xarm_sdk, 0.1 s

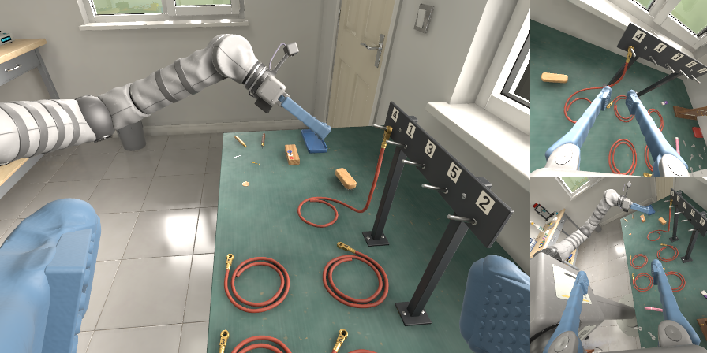R 288 -202 1293, 29 80 -53, 83 -49 -28, 124. L 693 182 1065, 52 -62 -59, -56 -76 32, 30. Camera 247 -234 1373, 46 66 -59, 81 -58 -1
right.set_servo_cartesian([287.8, -202.1, 1292.7, -151.9, -53.0, 36.4])
right.set_gripper_position(850)
left.set_servo_cartesian([692.5, 182.0, 1064.5, 151.6, -48.3, -14.4])
left.set_gripper_position(208)

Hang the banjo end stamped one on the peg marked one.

right.set_servo_cartesian([287.8, -202.3, 1292.7, -151.7, -53.1, 36.3])
left.set_servo_cartesian([740.4, 153.0, 1045.0, 156.4, -46.7, -16.0])
